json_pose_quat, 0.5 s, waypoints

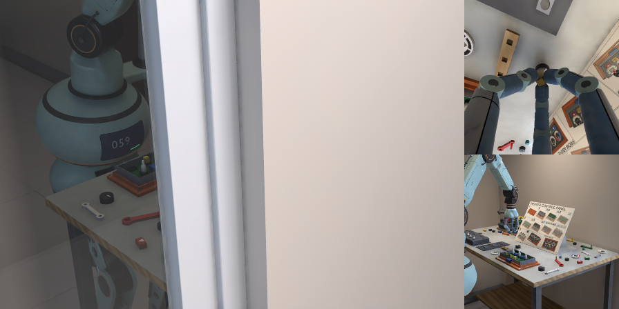R 431 188 108, 0 1 -100, 99 -10 0, 9, tips 0 -14 147, 10 6 146, -11 7 147. Base. Camera 1764 -1060 905, -68 58 -44, 66 75 -4
{"arm": {"position": [0.431, 0.188, 0.108], "rotation": [0.002, -0.743, -0.670, -0.005], "gripper": 0.009, "thumb": [0.000, -0.014, 0.147], "index": [0.010, 0.006, 0.146], "middle": [-0.011, 0.007, 0.147]}, "base": [0.000, 0.000, 0.000]}

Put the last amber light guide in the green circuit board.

{"arm": {"position": [0.345, 0.025, 0.110], "rotation": [0.004, -0.885, -0.465, 0.008], "gripper": 0.000, "thumb": [0.000, -0.007, 0.143], "index": [0.005, 0.003, 0.143], "middle": [-0.003, -0.001, 0.142]}}
